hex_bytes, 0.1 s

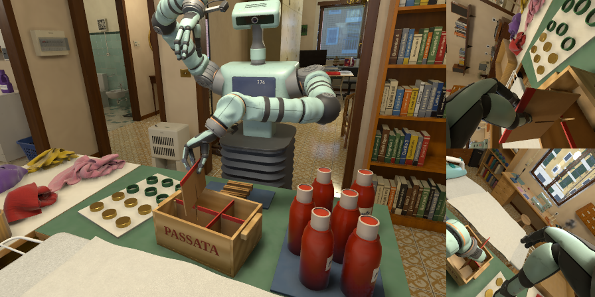R -88 23 796, 0 100 0, -38 0 -92, 81, tips 13 -10 103, 18 89 104, 3 90 105. L -86 325 690, -8 91 -41, 99 3 -13, 0, tips 12 -32 105, 18 -42 105, 4 -45 105. Base. Camera 534, -1 36 93, 100 3 0

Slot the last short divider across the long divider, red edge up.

8008008008008008000008008008008008008008008008008137FE8178067D2783FFF800800800800800800800800800800800800
